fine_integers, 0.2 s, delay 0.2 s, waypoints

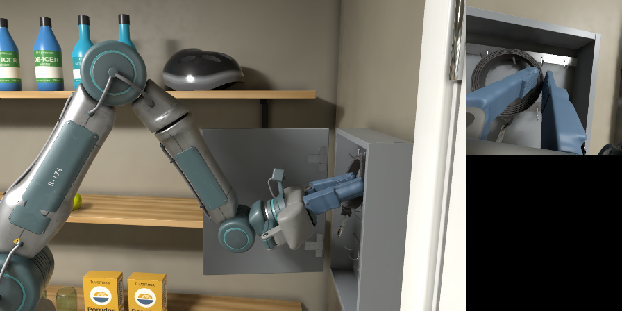R 555 -350 219, 55 -72 41, -73 -66 -18, 12. Camera -24 -711 378, 61 77 -16, 78 -62 0
55465,-35025,21879,12216,-7629,20903,1218

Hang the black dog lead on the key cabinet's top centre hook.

55456,-35074,21820,12364,-7653,20754,2928
